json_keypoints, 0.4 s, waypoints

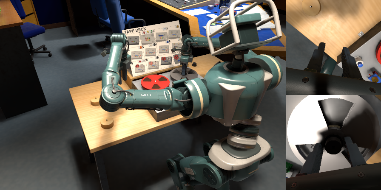R 472 -68 116, 0 0 -100, 71 -70 0, 44. L 350 399 253, 1 0 -100, 52 -85 0, 32. Base. Camera -546 699 838, 74 -34 -59, -43 -90 -2
{"right": {"points": [472.4, -67.5, 236.4, 449.1, -45.4, 116.5, 494.7, -89.9, 116.3]}, "left": {"points": [349.6, 398.5, 373.1, 363.9, 376.3, 253.1, 336.8, 420.9, 253.0]}, "base": [0.0, 0.0, 0.000]}

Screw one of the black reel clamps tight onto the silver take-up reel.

{"right": {"points": [471.9, -67.0, 236.0, 440.2, -71.2, 116.0, 503.5, -63.9, 116.0]}, "base": [0.0, 0.2, 0.000]}
